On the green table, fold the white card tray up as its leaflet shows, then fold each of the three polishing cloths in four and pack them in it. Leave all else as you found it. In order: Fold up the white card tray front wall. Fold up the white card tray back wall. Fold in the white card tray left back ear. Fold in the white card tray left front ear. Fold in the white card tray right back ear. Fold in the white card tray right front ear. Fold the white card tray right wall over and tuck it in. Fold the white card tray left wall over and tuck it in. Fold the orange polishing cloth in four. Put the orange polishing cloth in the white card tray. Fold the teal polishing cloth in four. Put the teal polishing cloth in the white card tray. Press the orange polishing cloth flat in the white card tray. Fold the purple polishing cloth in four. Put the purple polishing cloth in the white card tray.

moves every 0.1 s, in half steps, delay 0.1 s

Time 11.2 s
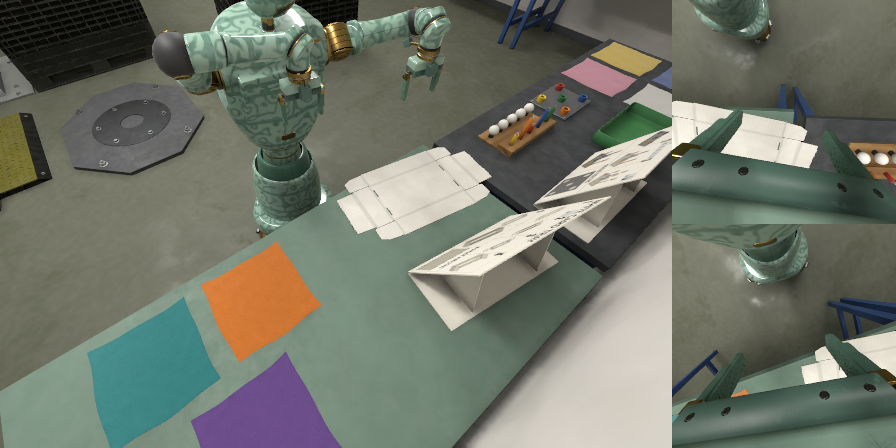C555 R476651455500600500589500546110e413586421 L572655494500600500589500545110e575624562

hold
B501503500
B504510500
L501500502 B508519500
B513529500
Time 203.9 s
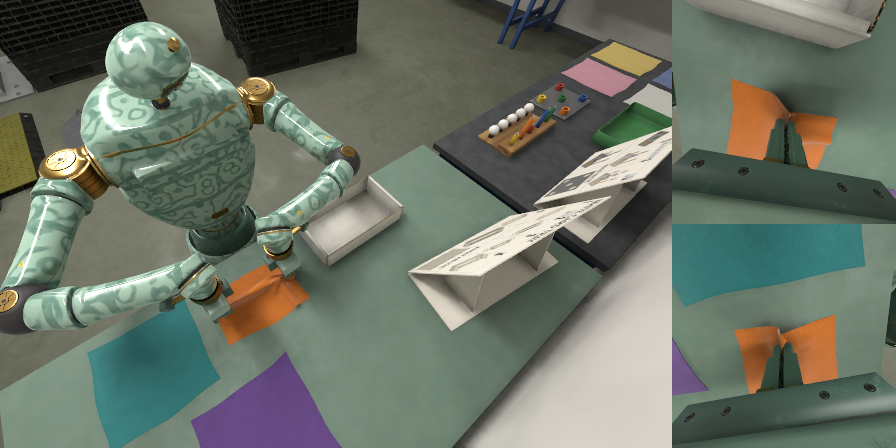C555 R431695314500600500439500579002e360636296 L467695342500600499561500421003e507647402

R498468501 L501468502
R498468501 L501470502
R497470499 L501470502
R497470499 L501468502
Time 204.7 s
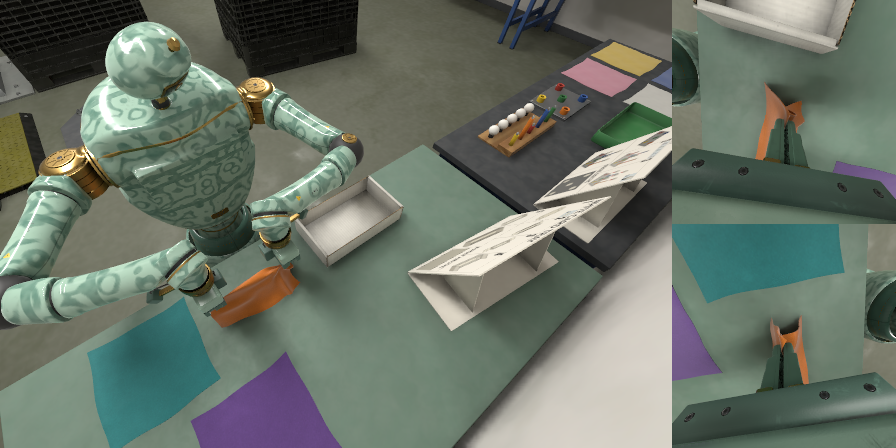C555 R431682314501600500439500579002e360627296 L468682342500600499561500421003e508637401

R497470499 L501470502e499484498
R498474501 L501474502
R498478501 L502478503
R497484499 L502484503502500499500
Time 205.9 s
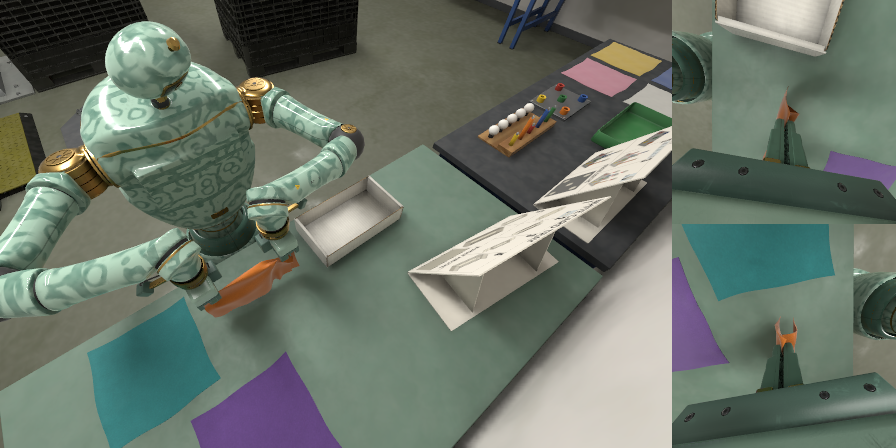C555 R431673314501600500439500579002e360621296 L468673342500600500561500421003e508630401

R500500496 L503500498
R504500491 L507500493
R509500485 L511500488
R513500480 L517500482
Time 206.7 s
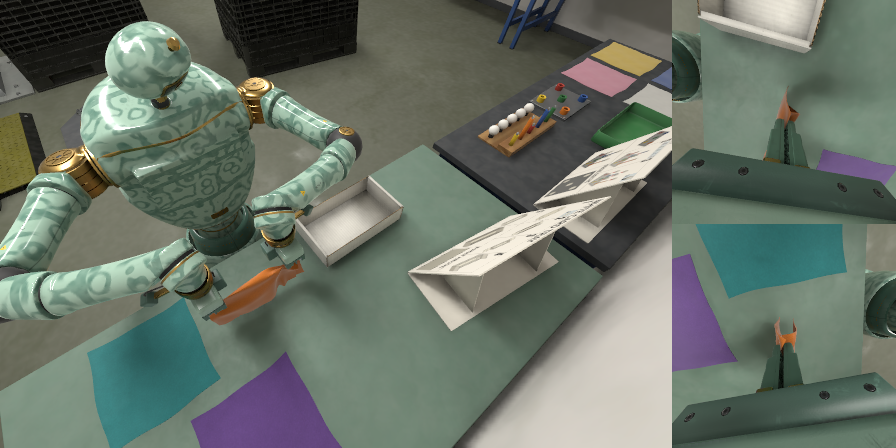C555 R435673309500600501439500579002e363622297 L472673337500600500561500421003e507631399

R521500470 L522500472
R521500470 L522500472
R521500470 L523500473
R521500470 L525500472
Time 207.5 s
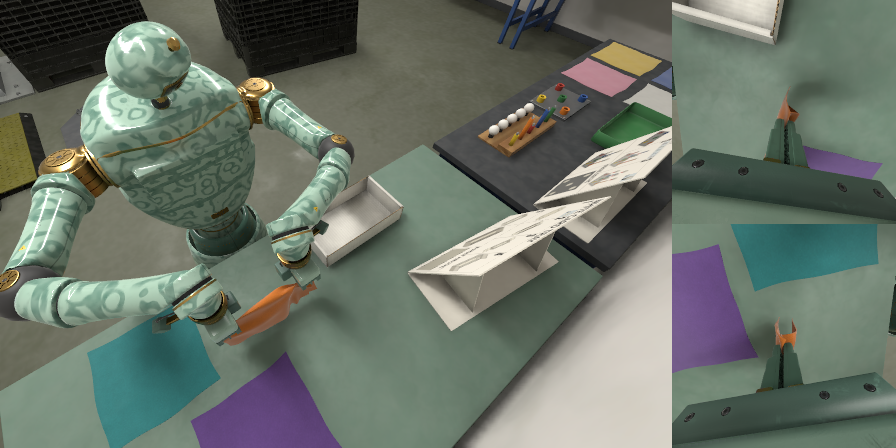C555 R444673297500600501439500579002e371624298 L481673325500600500561500421003e501632393

R490522511493500497500 L493522511495500496500e510526512
R486526516493500497500 L490524518495500496500
R485526517494500494500 L487526520494500494500
R485524517493500493500 L487524517493500493500
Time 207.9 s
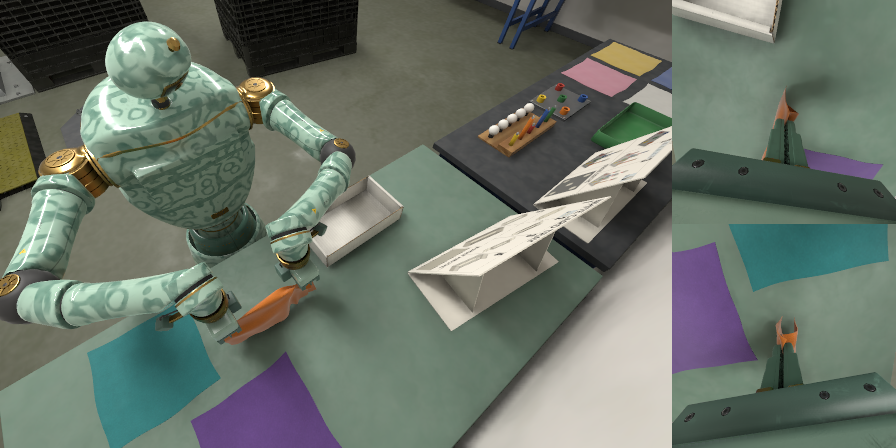C555 R443678299502600497439504579002e369626297 L480678327502600497561497421003e503636395

R485522517491500494500 L487524517490500492500
R485522517489500493500 L487522517489500490500
R486522516487500491500 L490522518489500490500
R486522516487500491500 L487520517489500490500
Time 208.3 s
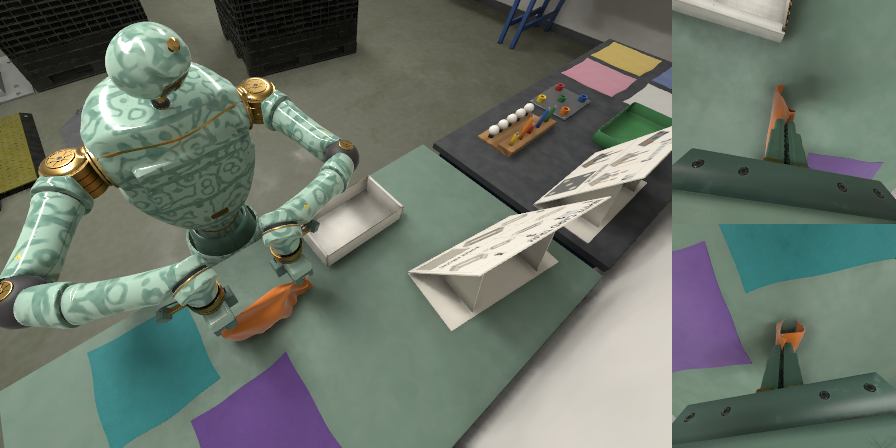C555 R440683302508599491440512579002e364629296 L477683330508599490560487421003e506640399

R486522516487500491500 L489520516489500490500
R485520514487500491500 L487522517489500490500
R486520516487500491500 L489522516489500490500
R486522516487500491500 L489520516489500490500
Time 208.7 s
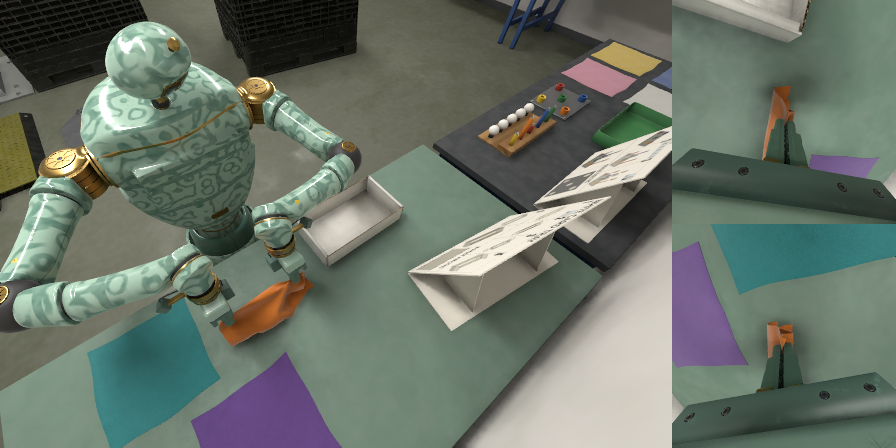C555 R438687305514597482441523577002e360632295 L474687333514597482559477423003e508644402

R486522516489500490500 L487520517489500490500
R486520516489502490500 L487520517487500491500
R485520517487500491500 L489520516487500491500
R486520516487500491500 L490520518489500490500
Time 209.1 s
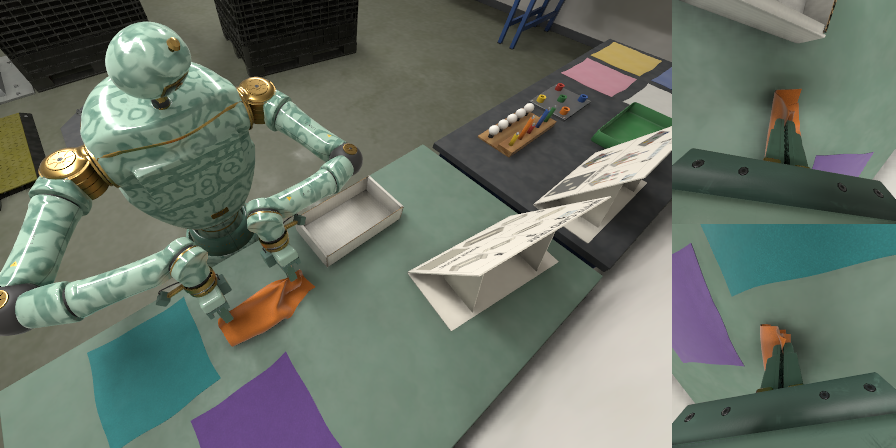C555 R435691309521594473443534575002e356636295 L472691337520594473557466425003e509648405

R485520514487500491500 L487520517489500490500
R485520514487500491500 L487520517489500490500
R485520517487500491500 L488520519488500489500
R486518519487500491500 L488518519488498489500
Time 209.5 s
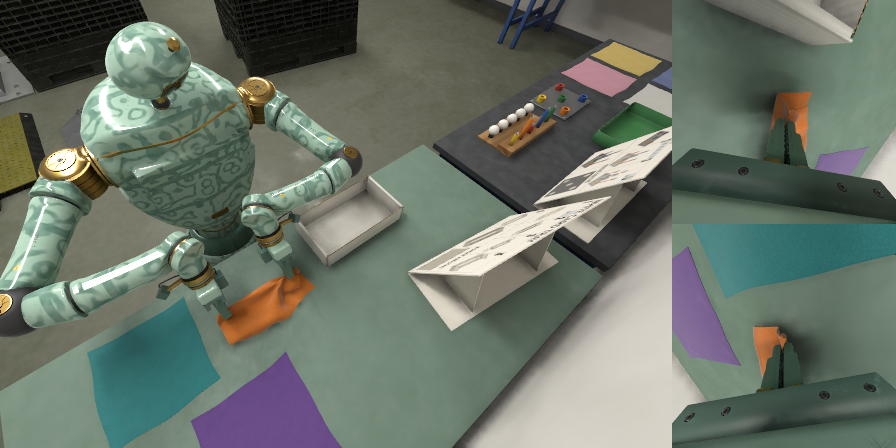C555 R432696312527590465445544571002e354639295 L469696340526590465555456428003e509652407

R485516517487500491500 L488516519489498490500
R483514518489500493500 L487514520489500490500e494524506
R481512522487502491500 L483512522489500490500
R480510525487502491500 L483510525489500490500
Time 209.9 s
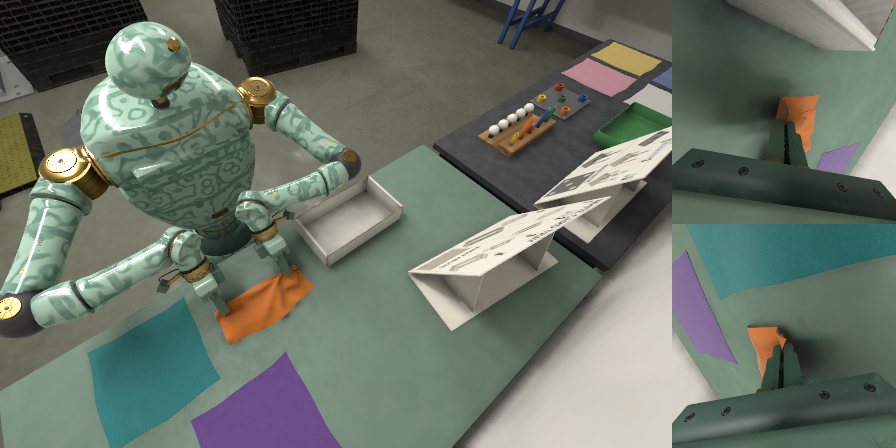C555 R429699316533585458448553567002e354643296 L466699344532585458552447433003e508656408

R480508525490500492500 L483508525489500490500
R482506521491500494500 L485506521490500492500
R486504516492500495500 L487504517493500493500
R489504512493500497500 L491502513
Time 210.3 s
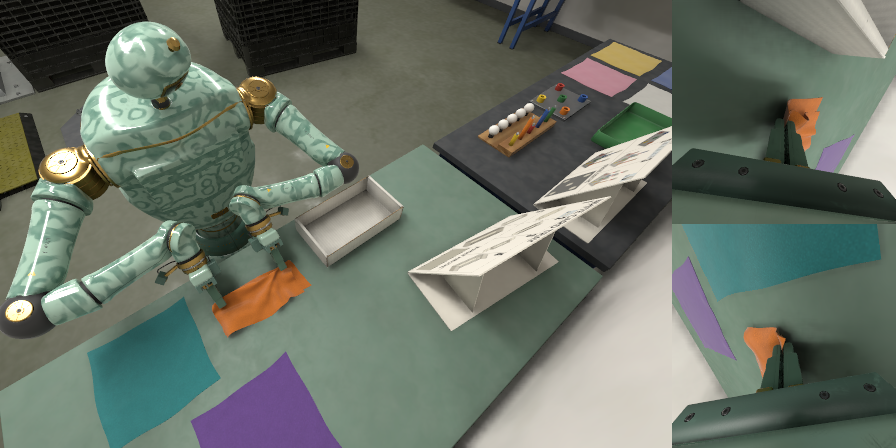C555 R426701321538579451452562563002e354647297 L463701349537579451548438438003e507659408

R493502507 L495502508498500497500
hold
R497500502 L499500503
L499500503
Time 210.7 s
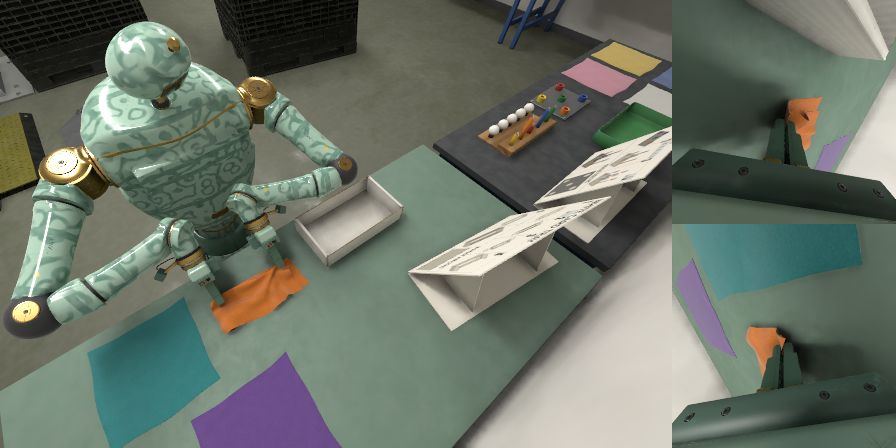C555 R425701322539577449453564561002e355649297 L462701350539577449547436439003e506660408

hold
R497500499500500500511 L501500502500500500511
R497498499 L501498502
R498496501500500500509 L498494501500500500508
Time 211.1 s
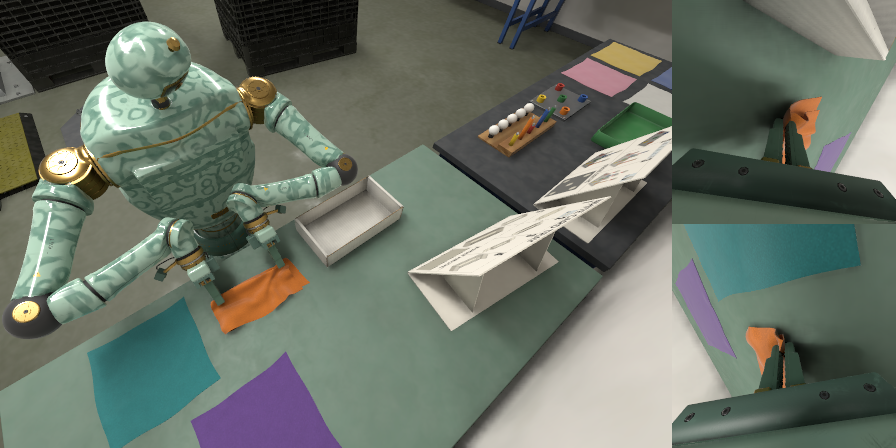C555 R424701322539577449453564561013e354649297 L462701351539577449547436439014e506660408

R498494504 L495494503
R495496508 L494496506
R497496507 L496496505
R499498503
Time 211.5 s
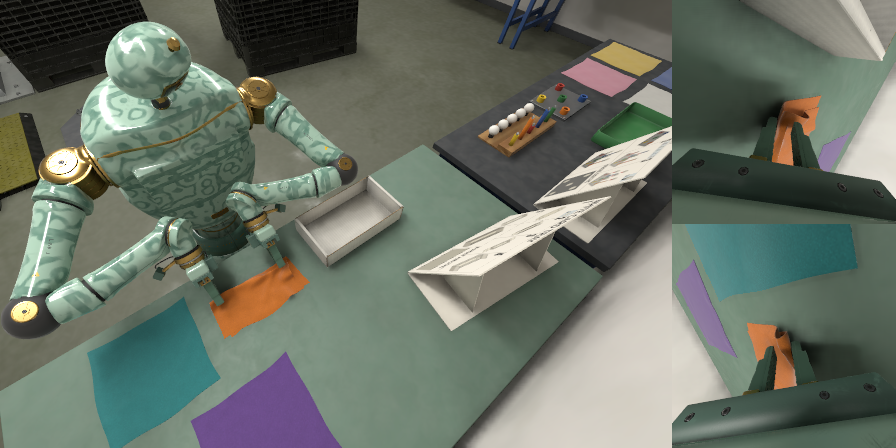C555 R424700323539577449453564561022e354648297 L461700351539577449547436439022e506660408

hold
hold
R494496506 L495496508
R491492513500500500503 L490490514500500500504
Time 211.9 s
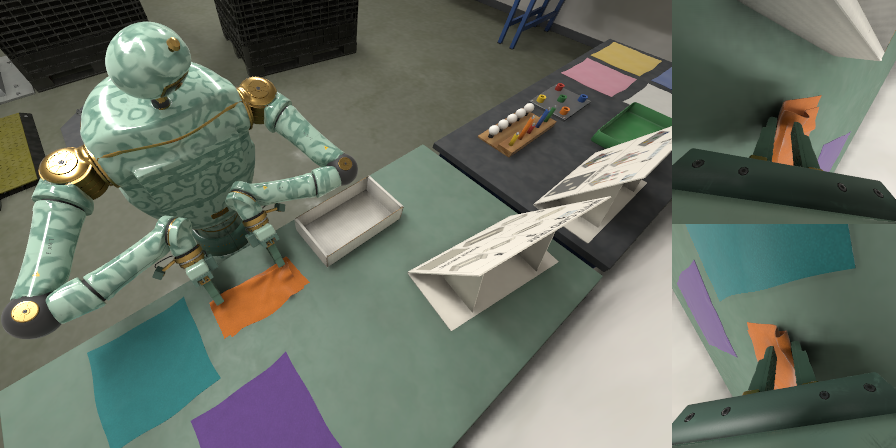C555 R424700323539577449453564561022e355648297 L461700351539577449547436439022e506660408

R491492513 L484484520
L483484522
L488490515
hold
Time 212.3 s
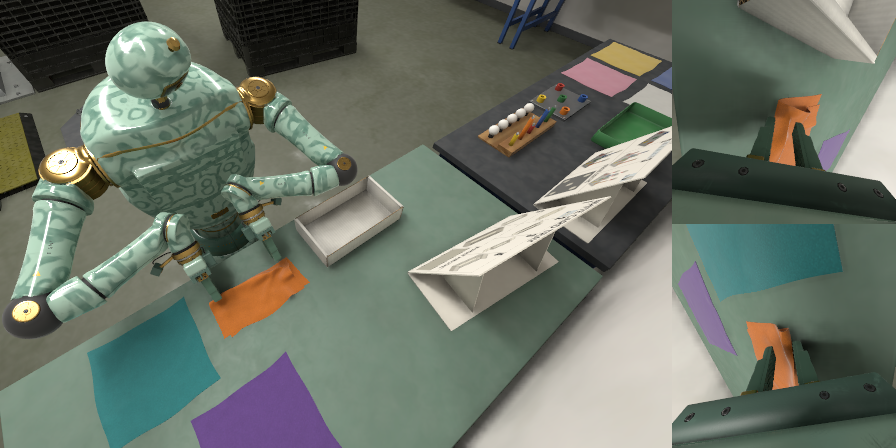C555 R422699325539577449453564561025e355648297 L458697356539577449547436439026e506658406

hold
L500498500
hold
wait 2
R500494500501500502500 L500496500503500501500
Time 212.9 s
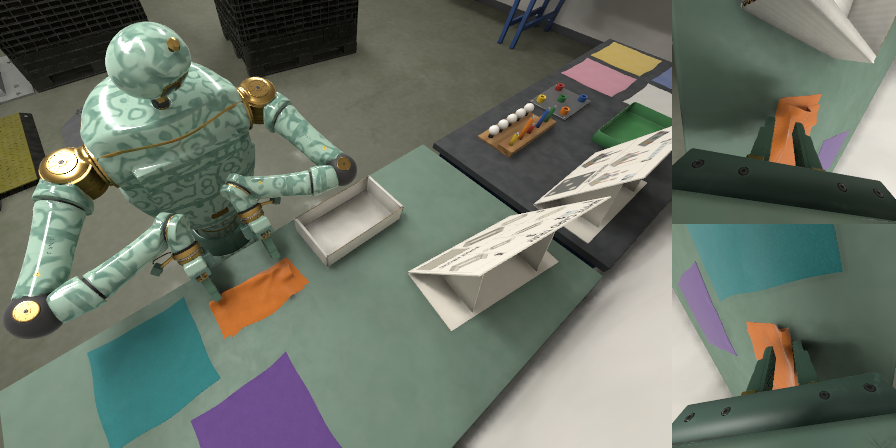C555 R422699325539577449453564561025e355648297 L458697356539577449547436439026e505657405

R500490500505500504503 L500490500505500504503
R500486500509502506500 L500486500509498506500
R500484500513502509500 L501484502513498509500
R500480500514500510500 L500480500515500512500
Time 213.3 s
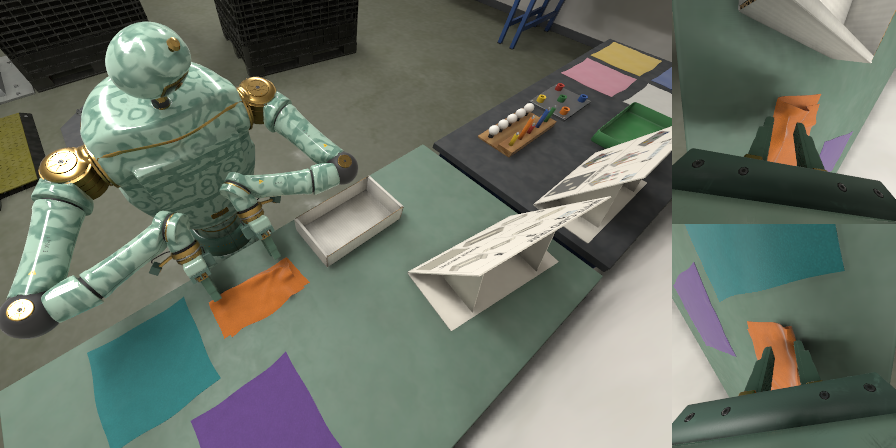C555 R422697325536581453451559564028e355646296 L458695356536581453549441436029e506655404

R499476498515500512500 L500476500515500512500
R501474497516500514500 L502476499515500512500
R501474494516500511508 L505476497516500514508
R502474492516500511500 L511474495516500514500
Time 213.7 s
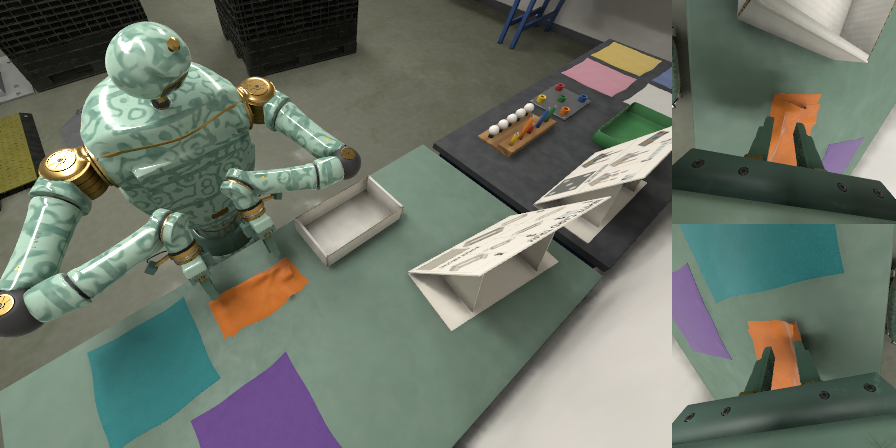C555 R423692324528588462446547570028e354639295 L458690355529588463554453430030e508650404

R500472488517500513508 L516472495516500511507
R499470484516500514500 L517474494516500511500
R500470481515500512507 L519474493516500514506
R500470481515500512500 L521472492516500514500e507488507
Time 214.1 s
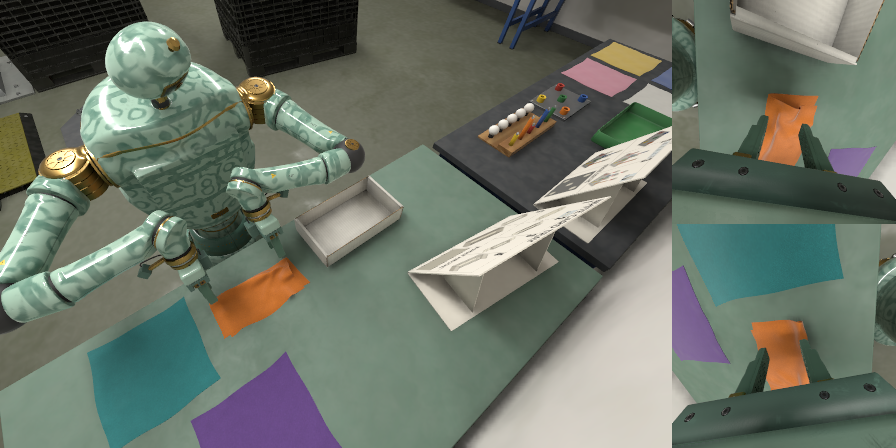C555 R423686321520594474443533575050e352634295 L461685354520594474557467425050e510645406

R501470483516500511506 L521472492515500512507
R500468481516500511500 L521472492515500512500
R500468481515500512507 L521472492515500512507
R501468483515500512500 L521472492516500511500
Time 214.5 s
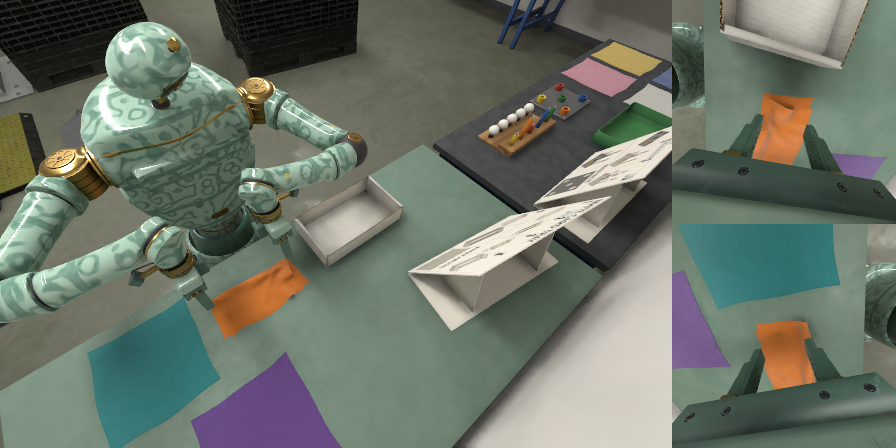C555 R423679317511598486440518578063e350629295 L466679352511598485560482422064e512642407

R501468483515500512504 L521472492516498511504
R501472483514500510500 L517476494514498510500
R500478486511500510500 L516478495510500508500
R499484491509502506500 L511484495506500506500
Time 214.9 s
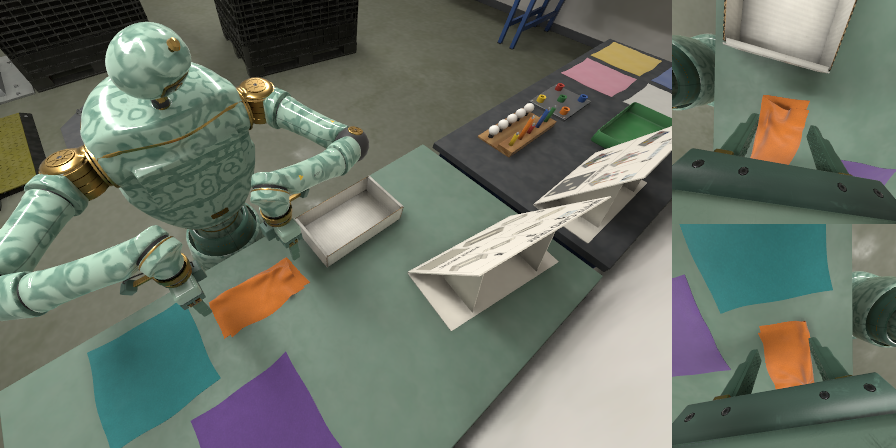C555 R423673313503600496439505579067e351624295 L470673350503600497561496421068e512636407

R498488494505500504500 L508488497505500504500
hold
R500496500500500500503 L500498500501500502503
L498498501500500500500
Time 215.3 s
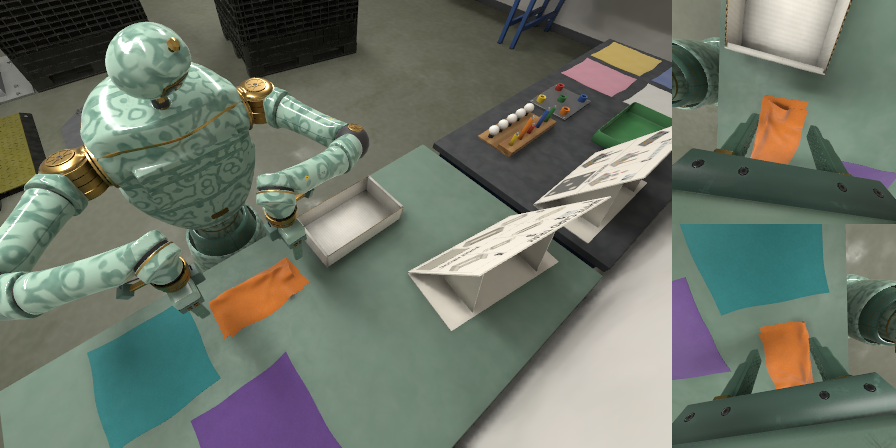C555 R423671312500600500439500579067e352623295 L472671349500600500561500421068e512634407

hold
hold
hold
L501508494500500500492
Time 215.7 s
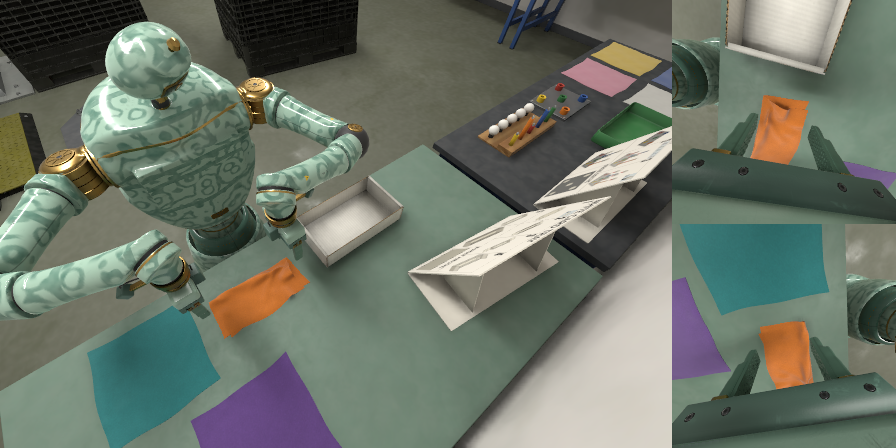C555 R423671312500600500439500579070e352623295 L472671349500600500561500421071e512634407

L501518487500500500476
L500530478
L502538473500500500481e484540482
L503544467
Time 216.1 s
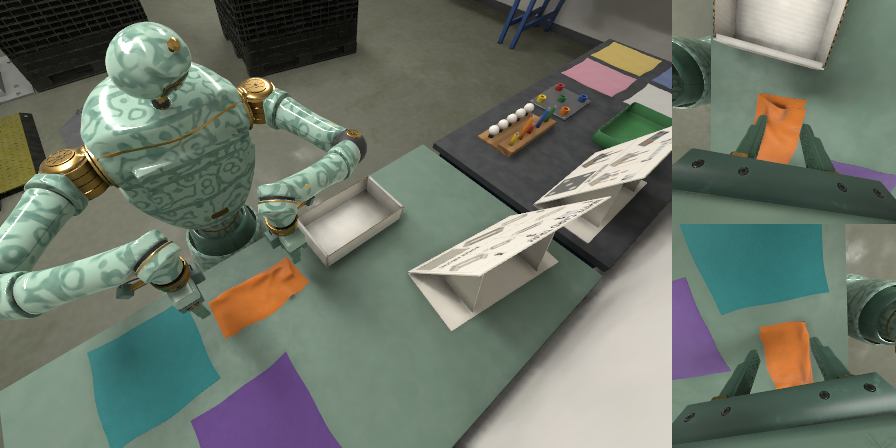C555 R423671312500600500439500579070e352623295 L472676346500600500561500421032e511637405

L504548465499500498481
L503550463
L504550465500500500493
L503552472
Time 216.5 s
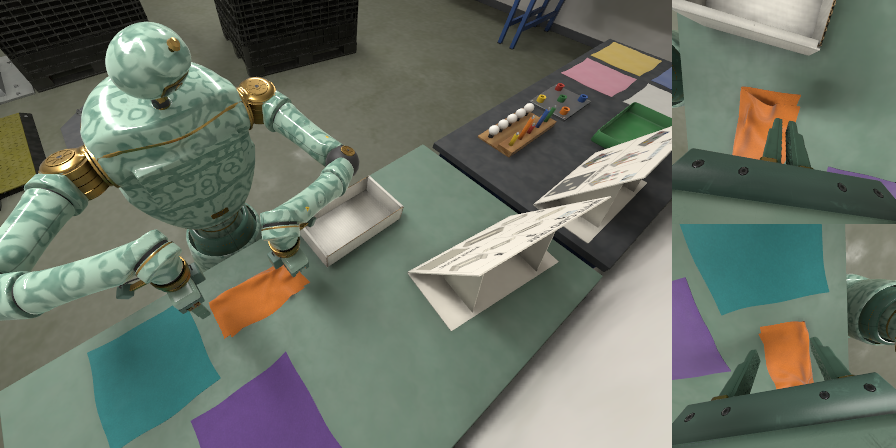C555 R423671312500600500439500579070e352622295 L473687338500600501561500421000e506646400

L502554480
L501550490497500499500e485546502
L499542498e487542506
L498534501
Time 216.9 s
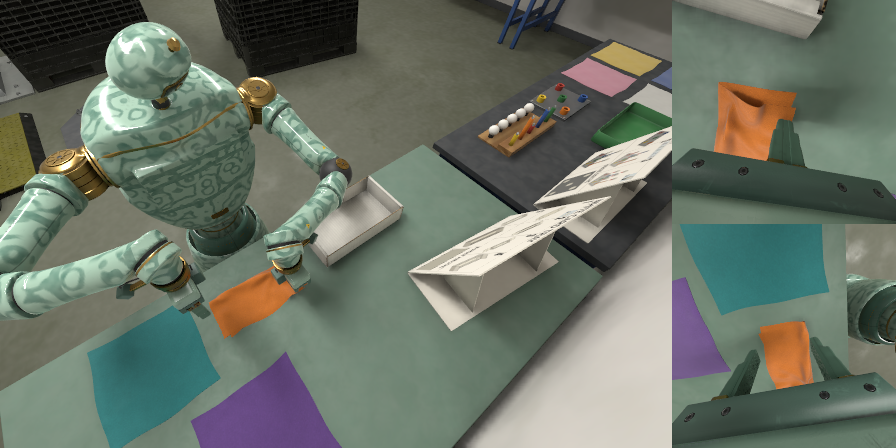C555 R423671312500600500439500579070e352623295 L473698334500600501561501421000e502655399

L500522500
L501512502
hold
hold
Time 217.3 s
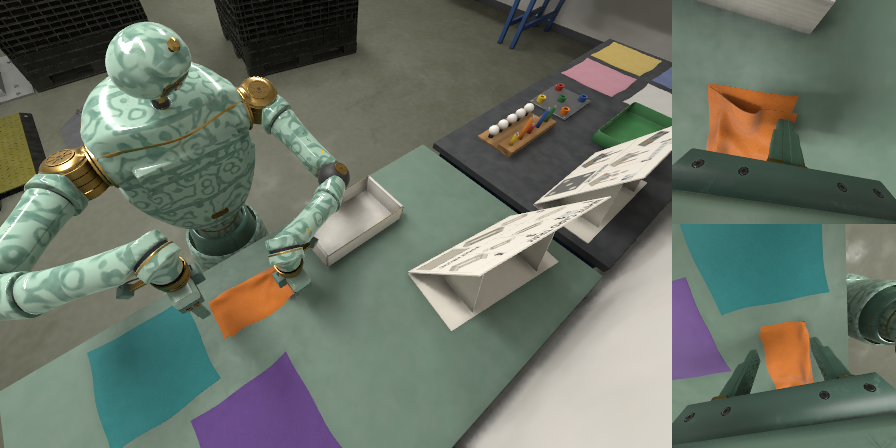C555 R423671312500600500439500579070e352623295 L474702334500600500561500421000e500660400

L498498501
hold
hold
hold
L498498501
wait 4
L500500500
L500502500
hold
hold
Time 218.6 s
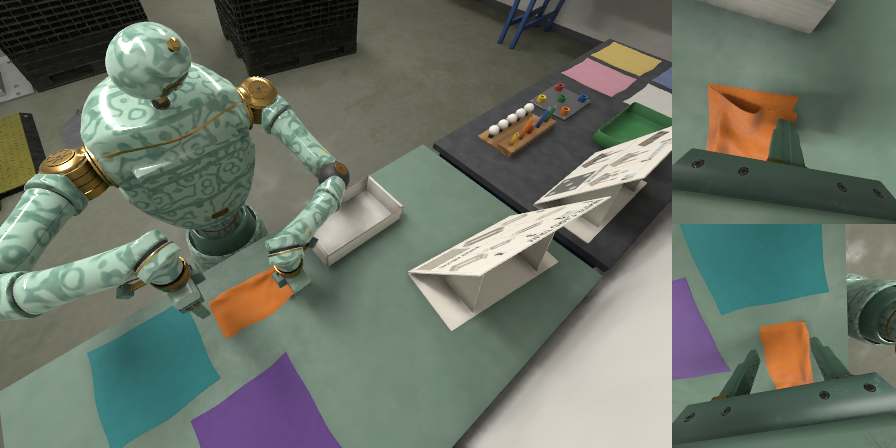C555 R423671312500600500439500579070e352623295 L473702334500600500561500421000e500660400

L498502501
hold
L499502503
L502500503
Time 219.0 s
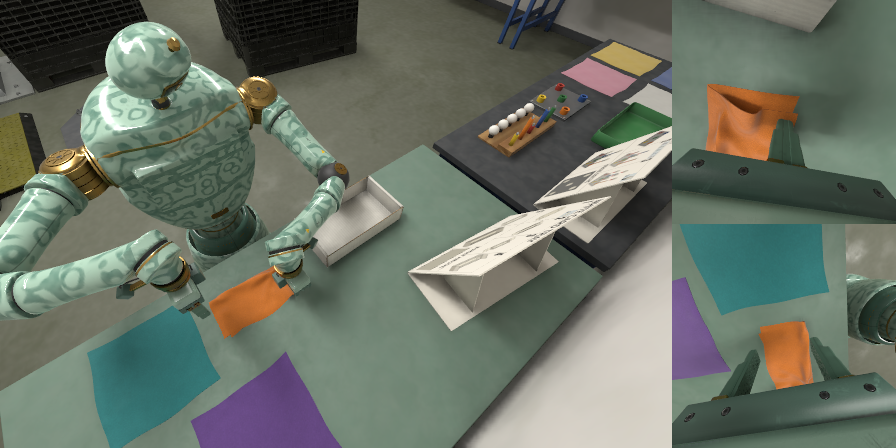C555 R423671312500600500439500579070e352623295 L473703334500600500561500421000e500660400

L505500504
L506502506
L506502506
L506502506
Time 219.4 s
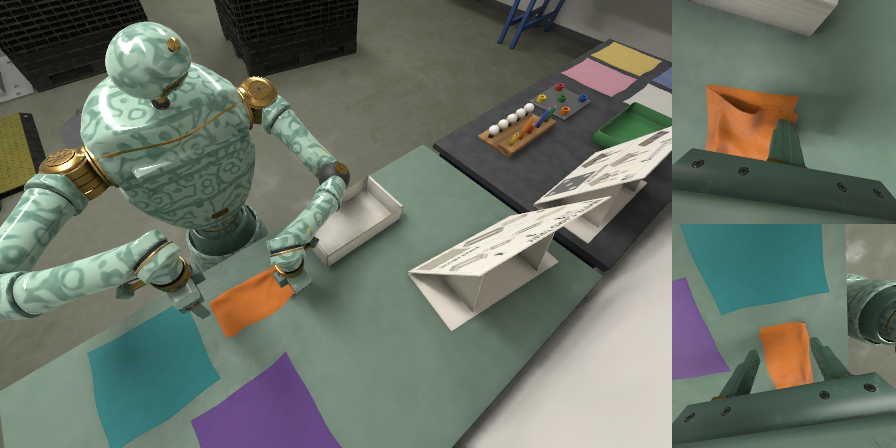C555 R423671312500600500439500579070e352623295 L474703335500600500561500421000e501660401

L506502506
L506502506
L506500506
L506500506
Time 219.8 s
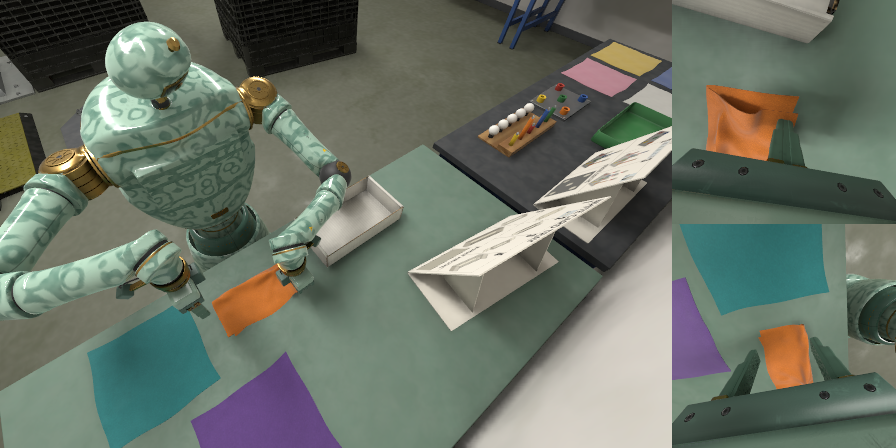C555 R423671312500600500439500579070e352623295 L475703335500600500561500421000e501661402

L506502506
L506500506
L506500506
hold
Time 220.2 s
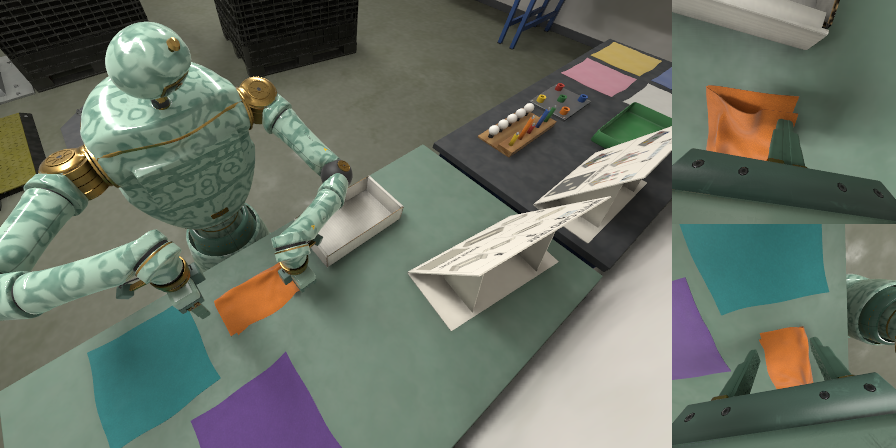C555 R423671312500600500439500579070e352623295 L477703336500600500561500421000e502660403

hold
hold
R499500503500504500500 L498492501
R499500506500508500497 L499480503500500500510
R498500508500512500500 L500468500500500500507
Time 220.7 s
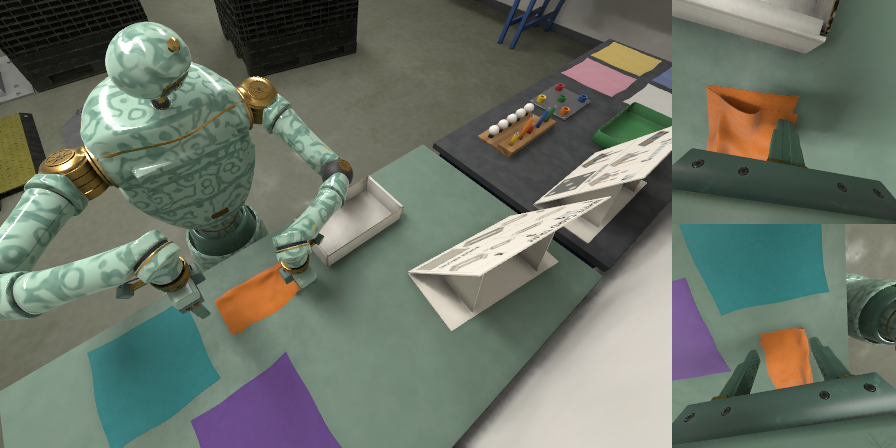C555 R423671312500600500440500580070e352622295 L477703337500600500561500421000e503660403

R496500509500514500500 L500460500
R495500510500518500500 L499460498500502500500
R496500512500520500500 L499464498500506500506
R497500514500520500500 L500474496501514502500
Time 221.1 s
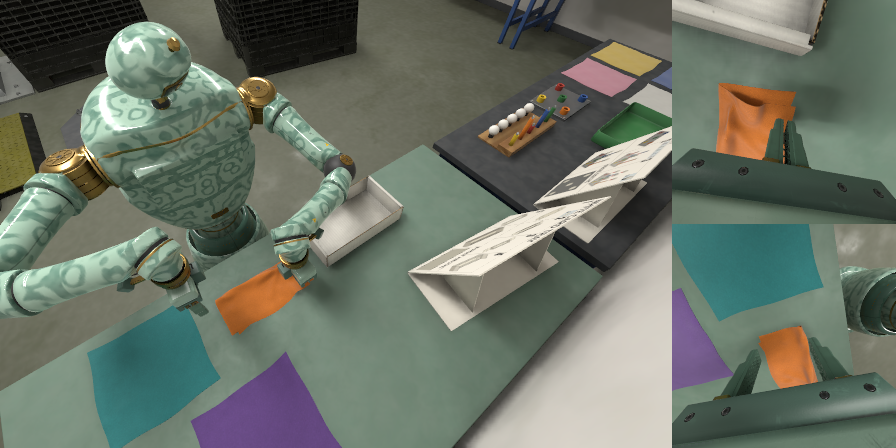C555 R422672314500600500449500586067e352621295 L477695337500600500561500421004e504654402

R497500514500520500497 L497482492501520502500
R497500514500520500500 L497490492501522502500
R497500514500518500500 L499492491501522502504
R496500512500520500500 L499494491499522503500
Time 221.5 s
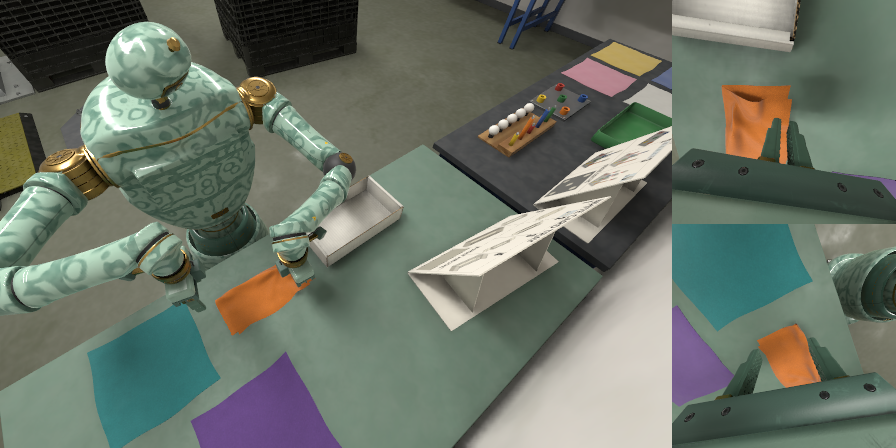C555 R422672316500600500463501593064e352619296 L477691335499600501550501413010e504652400

R496500512501520502500 L499494491498522501500
R496500512501520502500 L499494491500520500500
R497500514500520500497 L497492492501522502504e488506489
R494500513500520500500 L497492492501522502500
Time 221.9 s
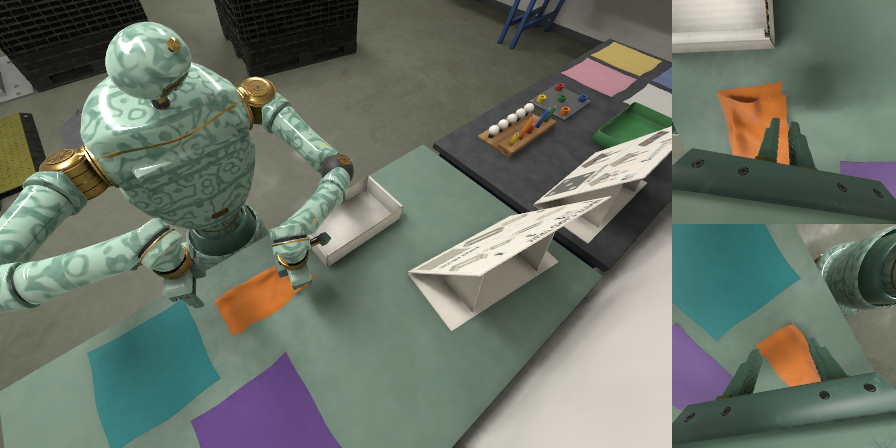C555 R421672319500600500477500597064e352618296 L477690333498600501535502406014e502652398

R497502514500520500500 L497494492501522502500
R500502514500520500500 L499494491500522500500
R500502514500520500497e504502500 L499494491498522501505
R501502516501520497500 L499492491499520503500
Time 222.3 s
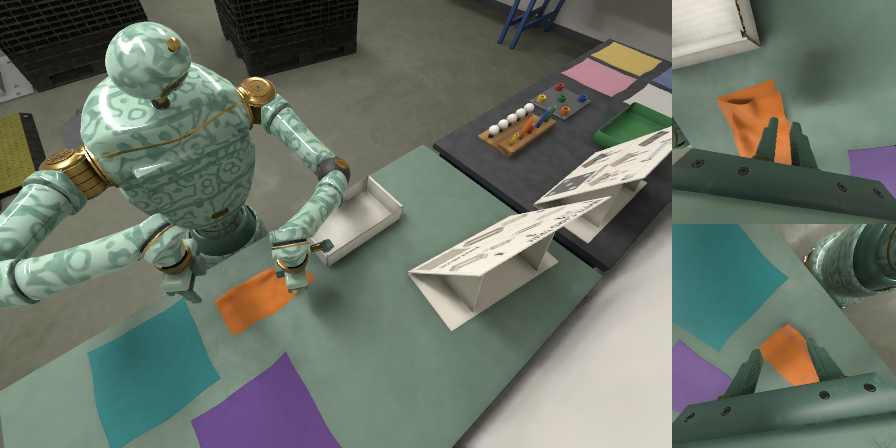C555 R421673322500600500492500600061e353616296 L476689331497600502519503402018e500653396

R505502516499520498500 L499494491501522502500
R507502515499520498500 L497494492501522502500
R508504516498520497500 L497494492501522502504
R506504517498518497500 L499492491500522500500
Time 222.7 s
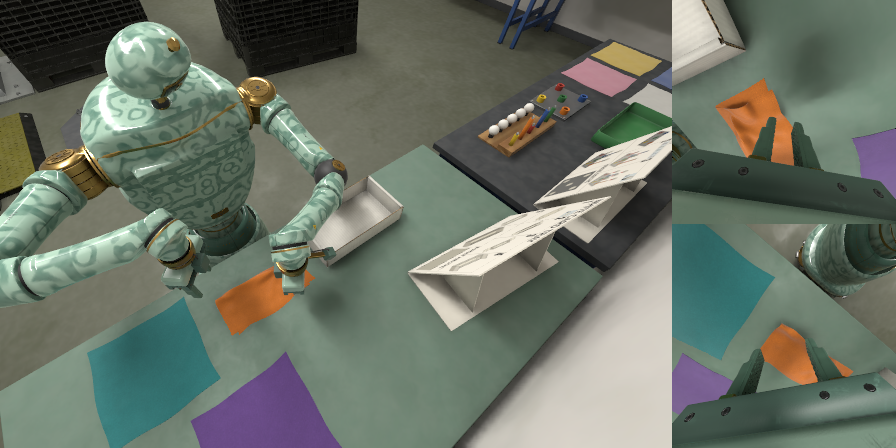C555 R422673325501600499508501600058e354615296 L476688329496600503503503400023e498653394

R508504516499518498497 L499492491498522501500
R508504516499520498500 L500492493499520503500e498486494
R508504516499520498500 L500494493501520502505e500480493
R506504517499520498500 L497492492500522500500
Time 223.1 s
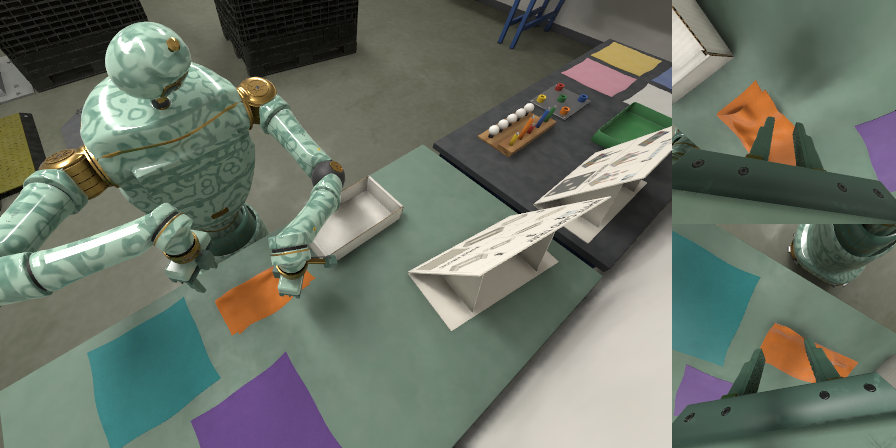C555 R424674328502600497522502597055e357614297 L476686327495600504486503401027e497651392

R508504516498520497500 L497494492501522502500
R508502516498520497500 L499492491499522503500
R508504516499520498497 L499492491498522501505e495490492
R508504516499520498500 L497492492500522500500
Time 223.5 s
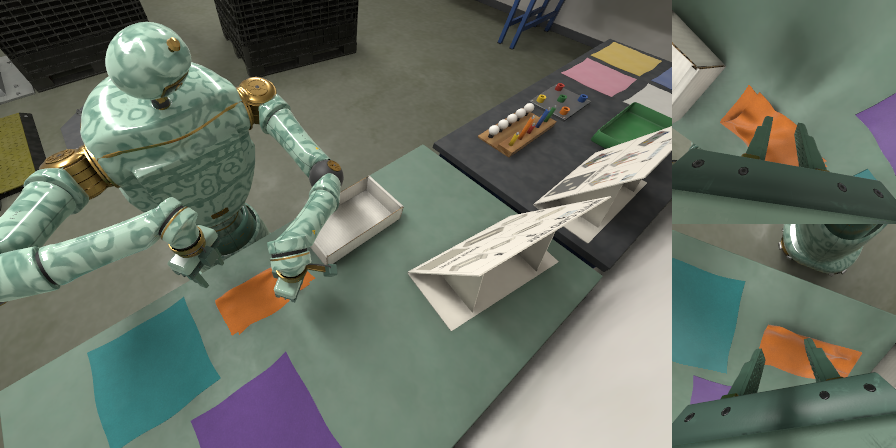C555 R425675332504600496537503593055e361612298 L476685325495600505470504405032e495649390

R508504516501520497500 L499492491501522502500
R506504517500518496500 L497494492501520502500
R508504516498518497500 L497494492501520502504e496486493
R511504517499520498500 L493494493499522503500e495486492
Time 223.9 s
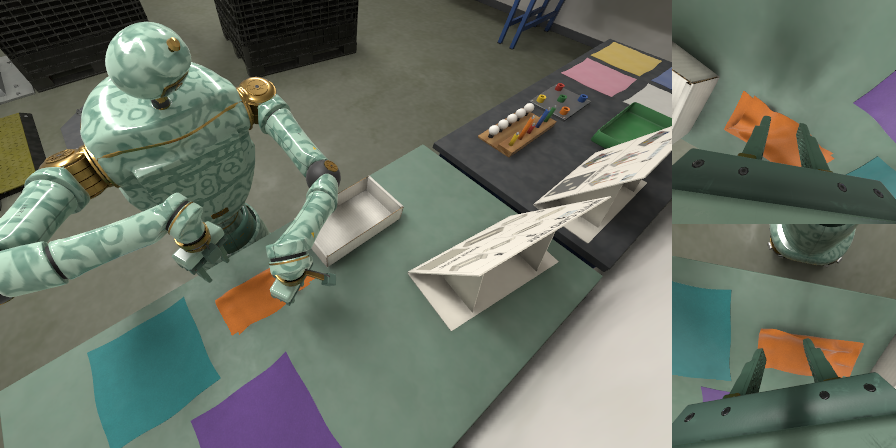C555 R427677335505600495550502586052e364610299 L476684323495600507455504411037e493647388

R515506516499520498497 L486496492499522503500
R520508516498520497500 L480500494500520504500
R526510514497520495500 L475502494503520505505
R533512515496518493500 L473502496503522505500
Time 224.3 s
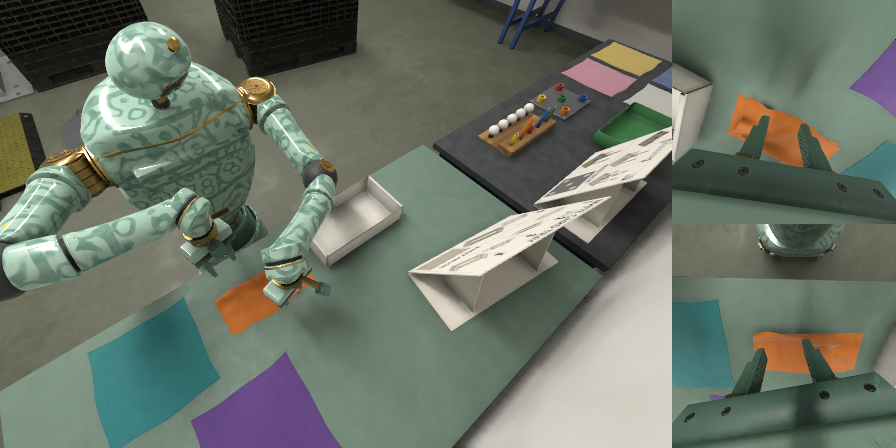C555 R431678338506600492563502578049e370609301 L473683321494599508441503419041e491646386

R536514515496518493500 L473500496502522506500
R536516515496518493500 L471502495502522506500
R536516512496518493500 L472504497503520505504
R533520507497516495500 L471508499503520505500
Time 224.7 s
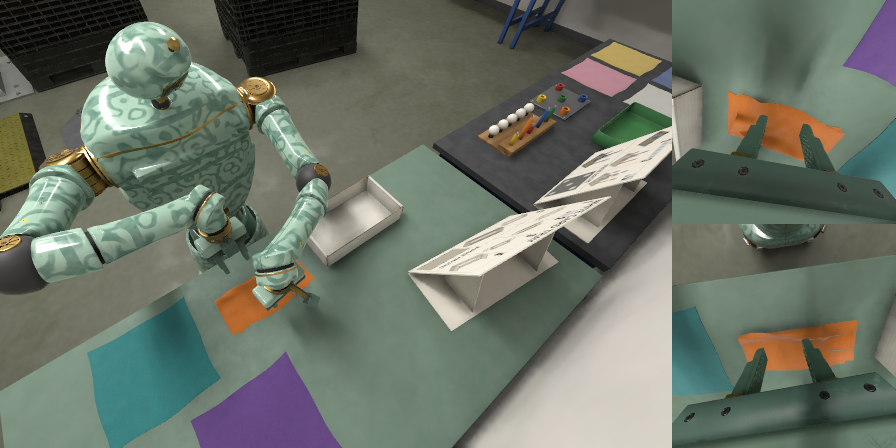C555 R438682341509599488573502568049e378608304 L468684320491599511428502430046e487646383

R527524502497514495500 L475514502502516503500e492500495
R523532495496508493500 L477524508502510503500e501502502
R520536490496502493500 L482532513503504505500
R513534487 L486534516503500505500
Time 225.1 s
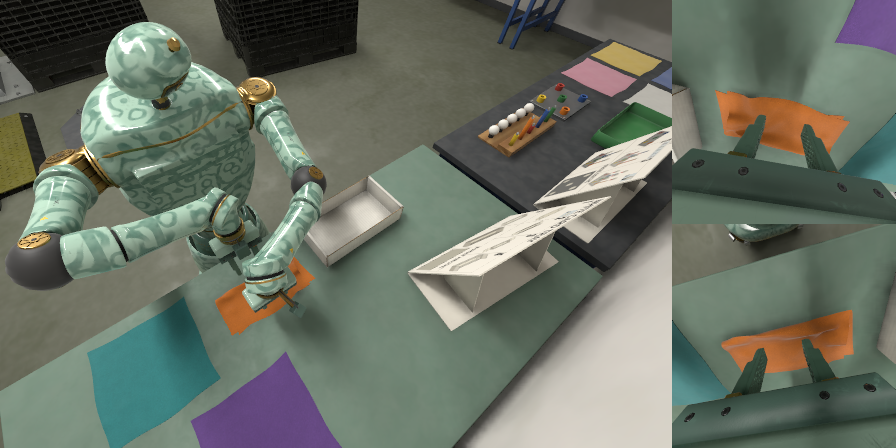C555 R445687342511598485580501560049e385611306 L462687320490598515421501439050e484646381

R509530487496498498500 L488532515504500502500
R506522491 L490524511504500502500
R506514494498500497500 L492516510
R503506498 L496508505
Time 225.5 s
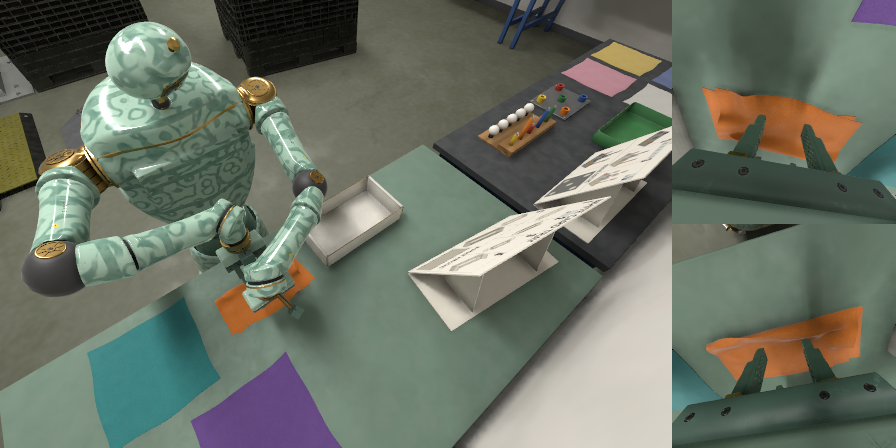C555 R447694339513598483579500561049e386616306 L459694323487598518420500440050e484651383

R500502500
hold
hold
R500504500 L498504501
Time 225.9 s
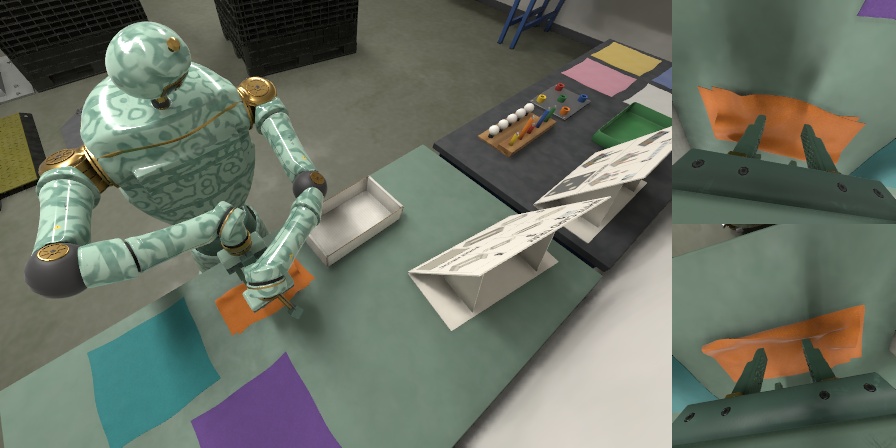C555 R447695339514597482580500561049e386617305 L459695324487597518420500439050e484652383

R500510500 L498510501
R499516498 L498516504
R499520498 L498520504
R500520500 L497522502
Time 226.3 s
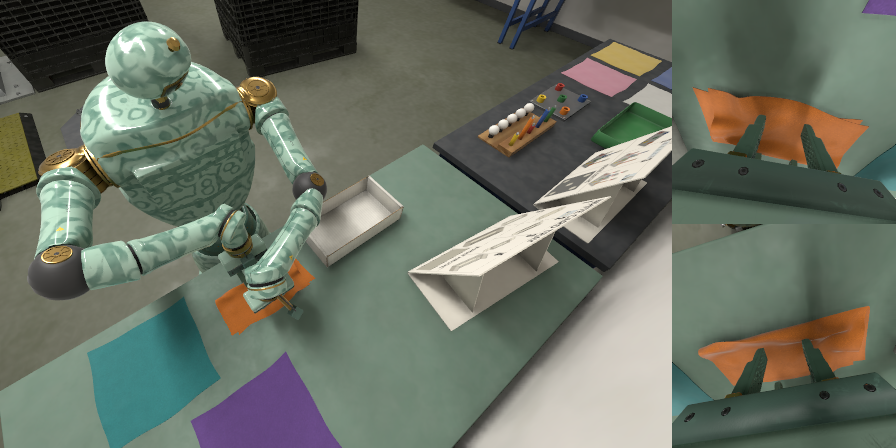C555 R447698338514597482580500561049e387618305 L459698324487597518420500439050e484654383

R502518499 L497520502
R500514500 L498516501
R500510500 L498510501
R500506500 L498504501
